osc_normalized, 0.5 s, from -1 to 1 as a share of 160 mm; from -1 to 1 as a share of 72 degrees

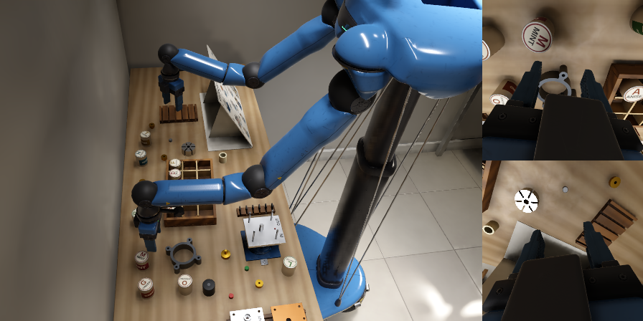R 649 -216 1036, 0 0 -100, 83 -55 0, 59. L 589 353 935, 0 -1 -100, 6 -100 1, 59. Base. Camera 292 1040 2017, 4 -71 -71, -99 -10 5

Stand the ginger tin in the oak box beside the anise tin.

[0.000, 0.000, 0.000, 0.000, 0.000, 0.000, -0.26, -0.032, 0.666, -0.015, 0.003, 0.003, 0.140, -0.26, 0.000, 0.000, 0.000]
